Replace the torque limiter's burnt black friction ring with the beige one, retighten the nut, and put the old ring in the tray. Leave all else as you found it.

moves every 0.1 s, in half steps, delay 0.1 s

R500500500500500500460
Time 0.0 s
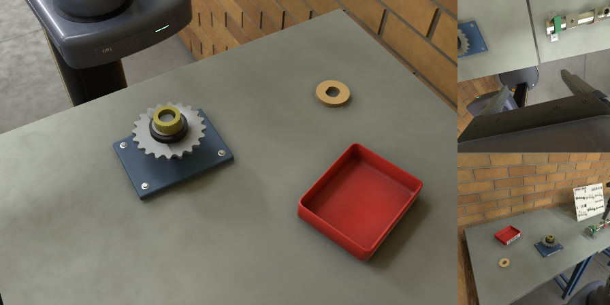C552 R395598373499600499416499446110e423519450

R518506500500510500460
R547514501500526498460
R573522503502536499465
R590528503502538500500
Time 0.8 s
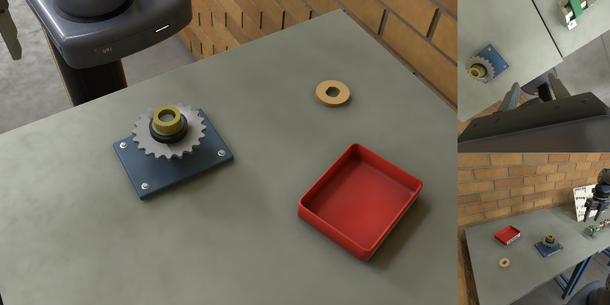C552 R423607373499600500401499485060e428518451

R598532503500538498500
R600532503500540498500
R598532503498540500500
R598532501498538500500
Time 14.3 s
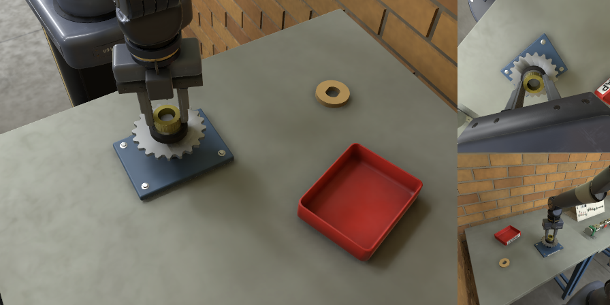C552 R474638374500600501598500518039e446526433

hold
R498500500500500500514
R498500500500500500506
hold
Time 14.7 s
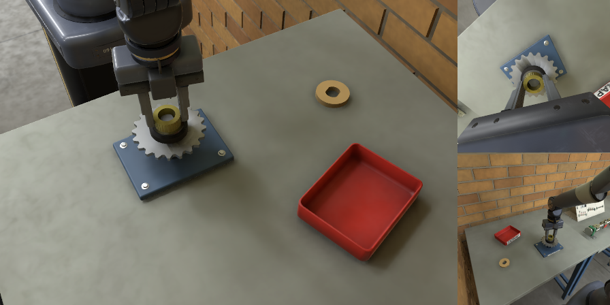C552 R474638374500600500597500523043e446526433

R500498502
R500498502500508500500
R500498502500546500500
R500500500500588500500
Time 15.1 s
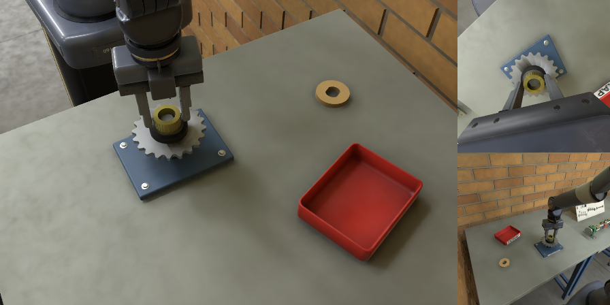C552 R474638374500600500598500521045e446526433

R500500500500608500500
R498500500500612500500
R498498501500610502500
R498498501500610502500
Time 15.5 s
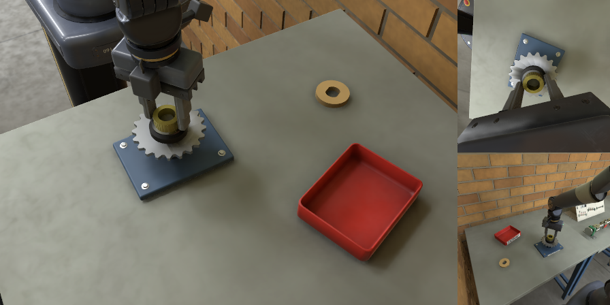C552 R474638374500600500586500450045e446526433

R500498502500610500500
R500500500500610500500
R500500500500612502500
R498500501500612502500
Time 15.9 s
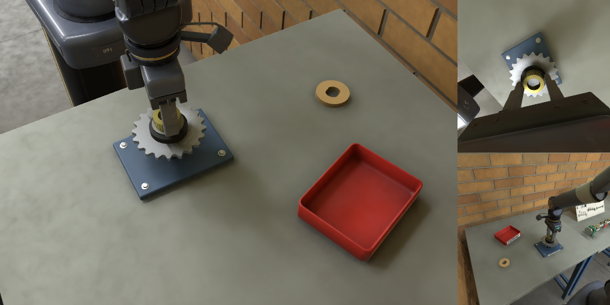C552 R474638374500600500521500402045e446526433

R498498501500610500500
R498498500500610500500
R500500500500610500500
R500500502500612500500
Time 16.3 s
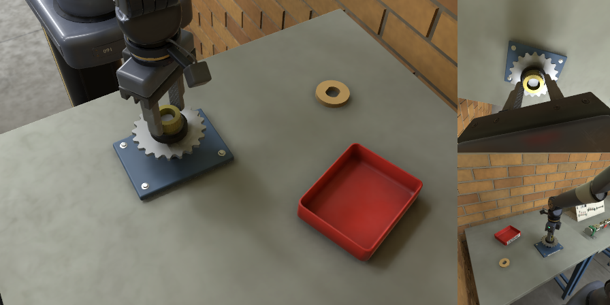C552 R474638374500600500442500419045e446526433

R500500502500612500500
R498498501500612500500
R498498500502612500500
R500498500501610502500
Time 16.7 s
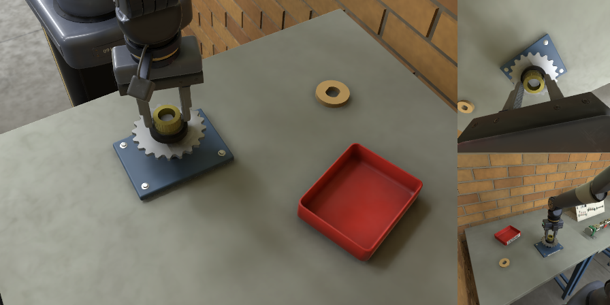C552 R474638374500600500401500490045e446526433

R500500500500610502500
R500500502498610501500
R498500501500612500500
R498498501500612500500
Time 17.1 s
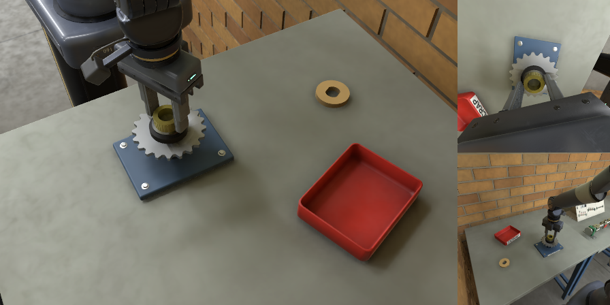C552 R474638374500600500425500567045e446526433

R498498500500612500500
R500500500500612502500
R500500500500612502500
R500500502500604500500
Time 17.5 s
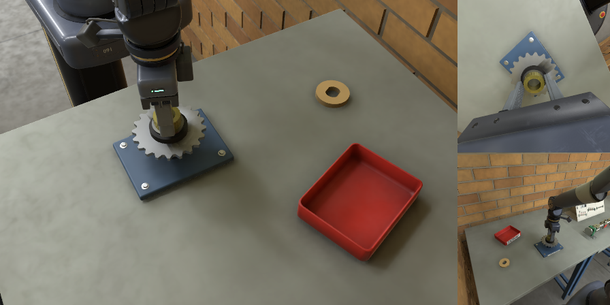C552 R474638374500600500500500600045e446526433

R498498501500564500500
hold
hold
R500500502500500500460
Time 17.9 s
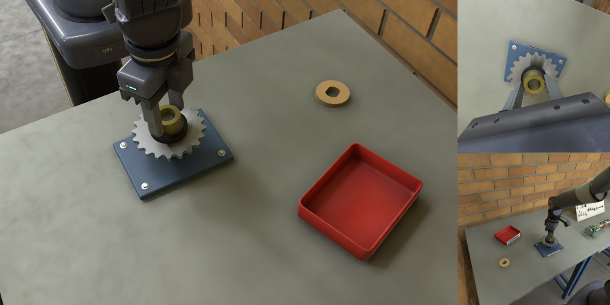C552 R474638374500600500548500588045e446526433

R500500502500500500460
R500500500500500500460
R500498500500498500490
R500498500498492500490
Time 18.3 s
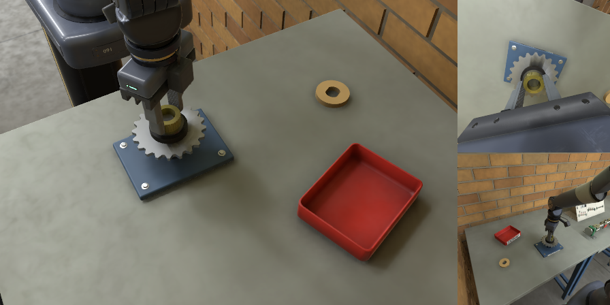C552 R474638374500600500548500588039e446526433

R500498500498454500490
R500498500500412500500
R500498500500392498500
R500498500500388498500
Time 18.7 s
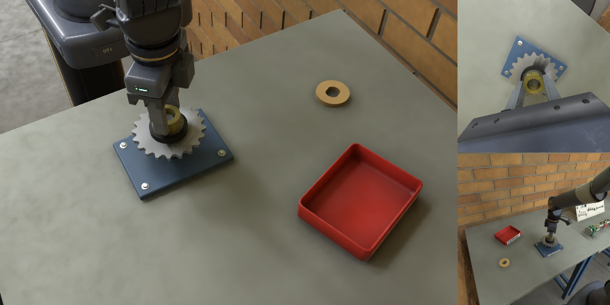C552 R474638374500600500516500599039e446526433

R500498500500388498500
R500498500500390498500
R500498500500390498500
R500498500500388498500
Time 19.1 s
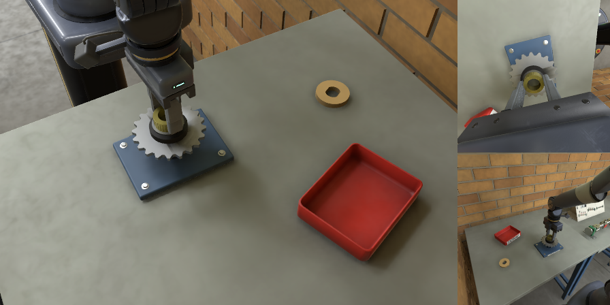C552 R474638374500600500437500578039e446526433

R500498500500390498500
R500498500500388498500
R500498500500388498500
R498498500500388498500
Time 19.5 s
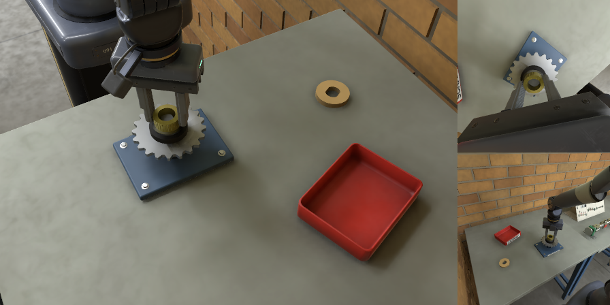C552 R474638374499600500400499506039e446526433

R498498500500388498500
R498498500501388496500
R500498500501388496500
R498498500500388498500
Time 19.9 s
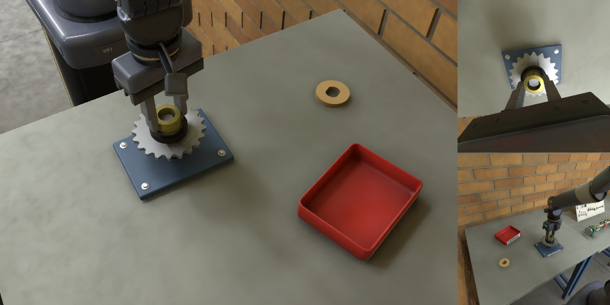C552 R474638374499600500429500430039e446526433

R498500500500390498500
R498500500500390498500
R498500500500388498500
R498500500500388500500
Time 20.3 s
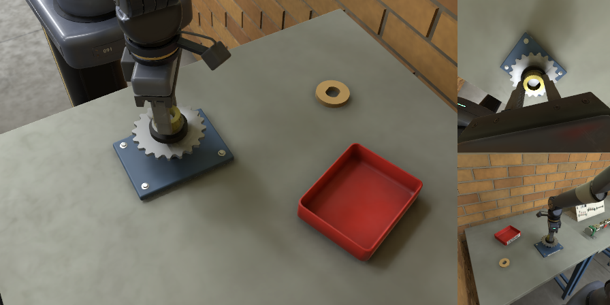C552 R474637374500600500504500400039e446526433

R498500500500388500500
R498500500500388500500
R498500500500392498500
R498500500500388498500
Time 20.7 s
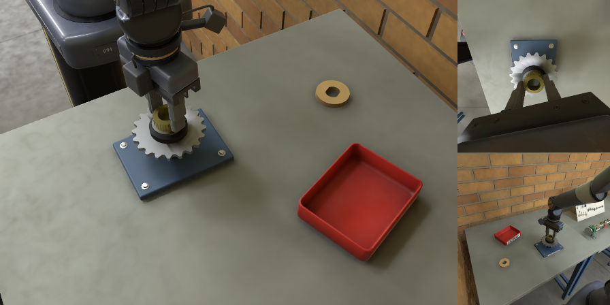C552 R474637374500600500577500436039e446526433

R498500500500388498500
R498500500499398498500
R498500500499438498500
R498500500500476498500
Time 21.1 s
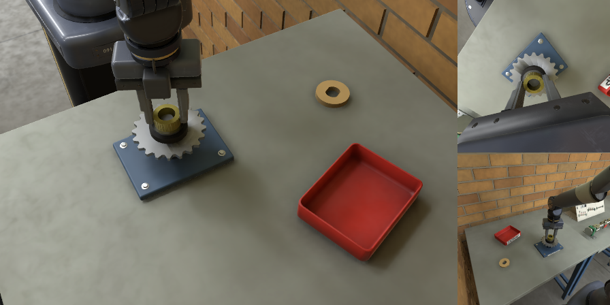C552 R474637374500600500599500513039e446526433

R498500500500496500500
hold
hold
R498500500500502500514
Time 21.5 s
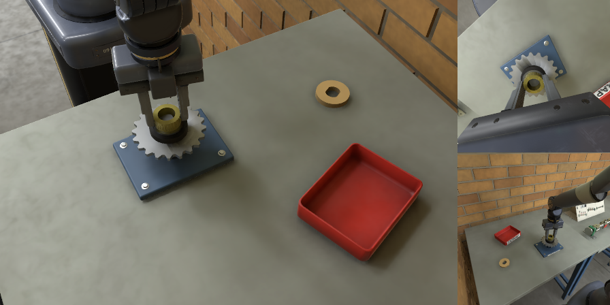C552 R474637374500600500597500523039e446526433

R498500500500502500506
hold
R500498502
R500498502500506500500
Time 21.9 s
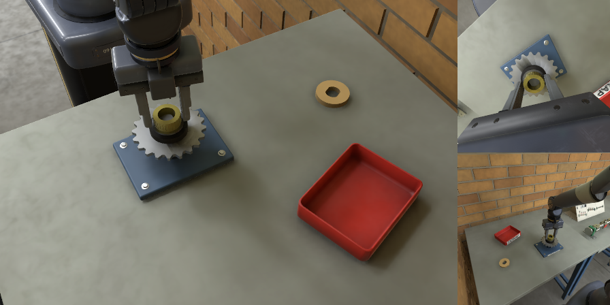C552 R474637374500600500597500522045e446526433

R500500502500546500500
R498500500500588500500
R498500500500608500500
R500498502500610502500
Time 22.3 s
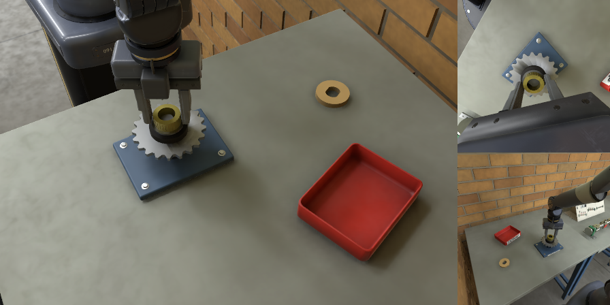C552 R474637374500600500599500488045e446526433

R500498502500610502500
R500498500500608500500
R498500500500612500500
R498500501500612502500
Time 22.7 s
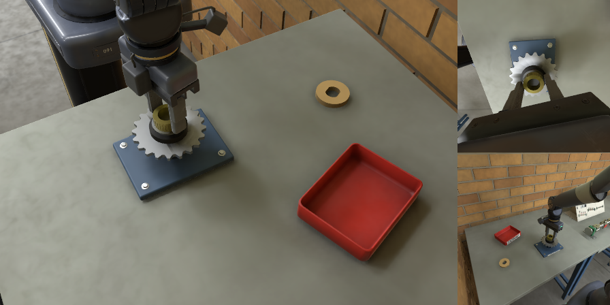C552 R474637374500600500559500419045e446526433

R498500501500612502500
R500498502500610500500
R500498500500610500500
R498500500500610500500
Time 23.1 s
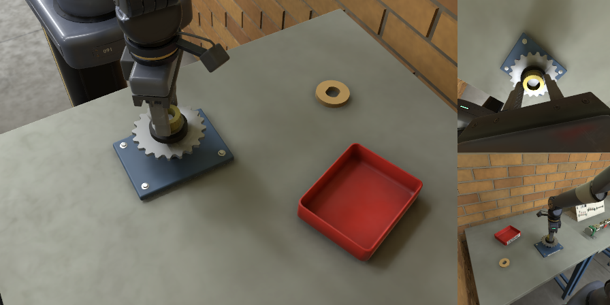C552 R474637374500600500479500402045e446526433

R498500501500612502500
R500500502501612502500
R500498500500612500500
R498498500500612500500
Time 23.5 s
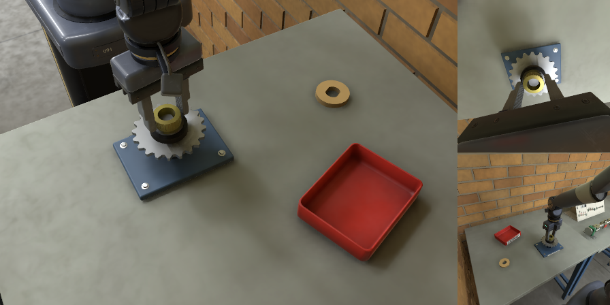C552 R474637374499600500414500449045e446526433

R498498501500610500500
R500500502500612500500
R500500502500612502500
R500500500500610502500
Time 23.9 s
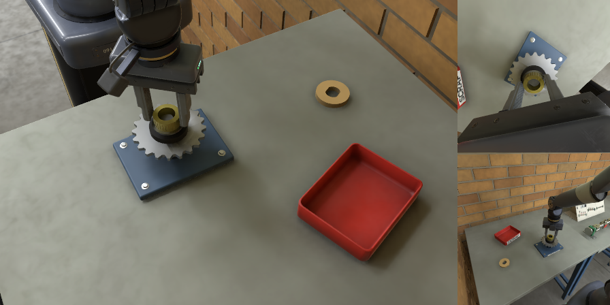C552 R474637374500600500405500531045e446526433

R500500500500610500500
R498498501500610500500
R498498501500610502500
R498498500500612502500
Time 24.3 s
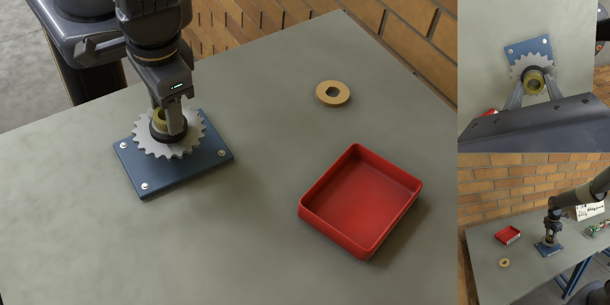C552 R474637374500600500459500591045e446526433

R500500500500610500500
R500500502500602500500
R500500502500566500500
hold
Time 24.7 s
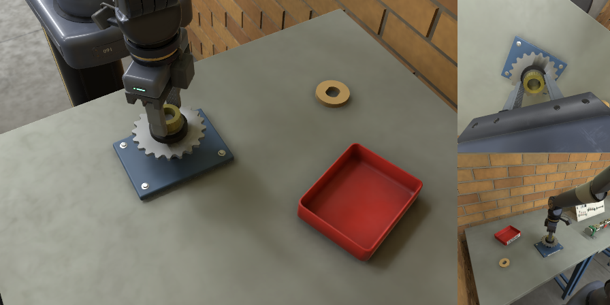C552 R474637374500600500538500592045e446526433

R498498500
R498498500500500502460
R498498501500500500460
R500500502500500500460
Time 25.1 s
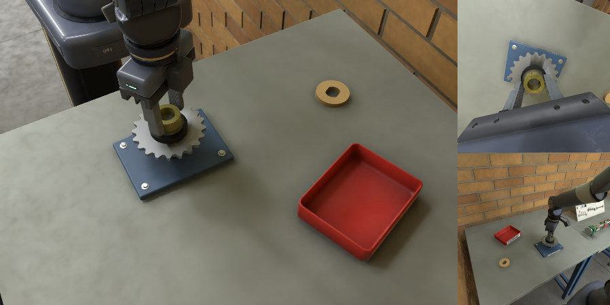C552 R474637374500600500548500588041e446526433

hold
R498500500500492500500
R498500500500452498500
R498500500500412498500
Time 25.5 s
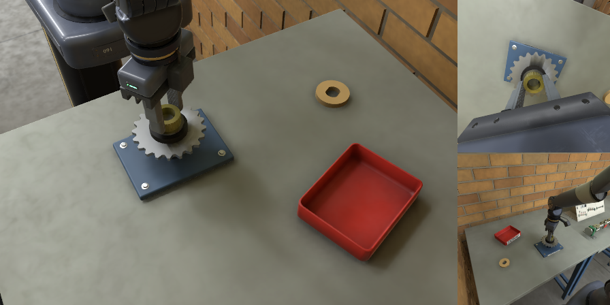C552 R474637374500600500545500589039e446526433

R498500500500394498500
R498500500500388498500
R498500500500388498500
R498500500500388498500
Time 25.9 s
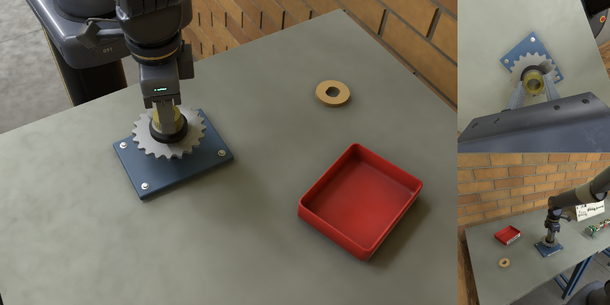C552 R474637374500600500474500597038e446526433

R498500500500386498500
R498500500500390498500
R498500500500388500500
R498500500500390500500
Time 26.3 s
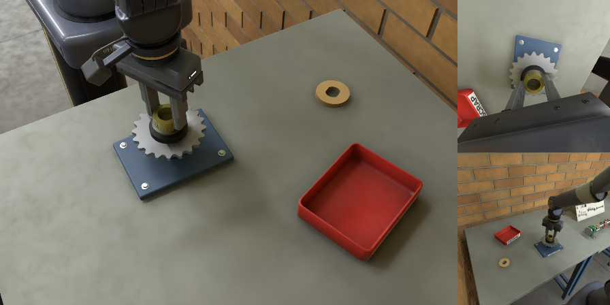C552 R474637374500600500411500545038e446526433

R498500500500388498500
R498500500500388498500
R498500500500388498500
R498500500500390498500
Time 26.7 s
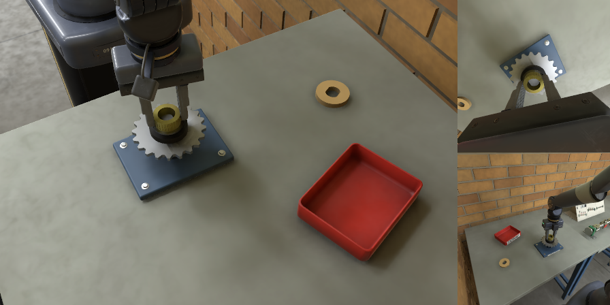C552 R474637374499600500407500464038e446526433

R500500500500388498500
R500500500500388498500
R500500500501390496500
R498500500501390496500
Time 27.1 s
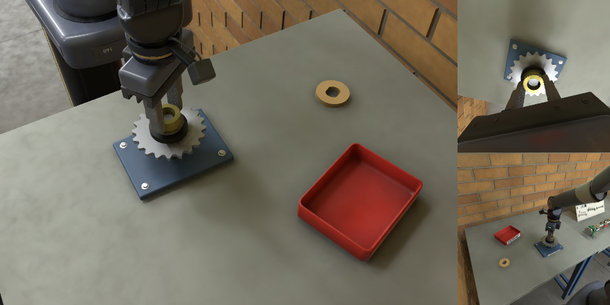C552 R474637374499600500464499407038e446526433

R498500500500390498500
R498500500502390499500
R498500500502388499500
R498500500500390500500
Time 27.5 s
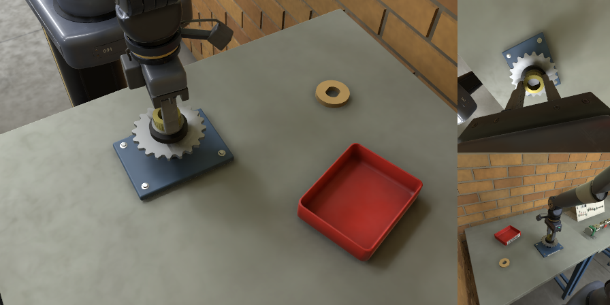C552 R474637374500600500545500411038e446526433

R498500500500388500500
R500500500500390500500
R500500500500390498500
R498500500500394498500
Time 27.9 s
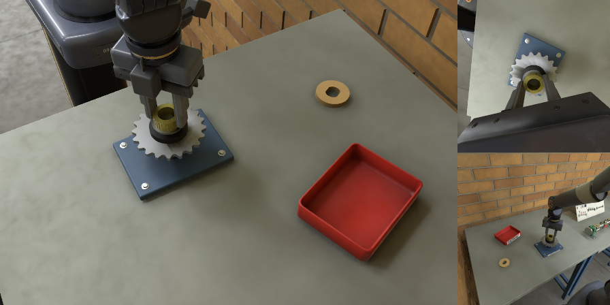C552 R474637374500600500596500473038e446526433

R498500500500436498500
R498500500500478500500
hold
hold
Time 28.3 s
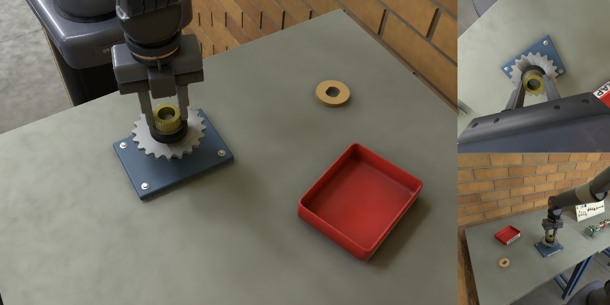C552 R474637374499600500597500523038e446526433

R500500500500500498514
R500500500500500498507
hold
R498498501
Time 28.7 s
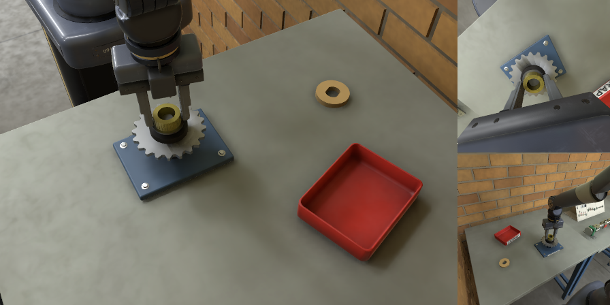C552 R474637374500600500597500523045e446526433

R498498501500508500500
R498498501500546502500
R500500500500588502500
R500500500500608500500
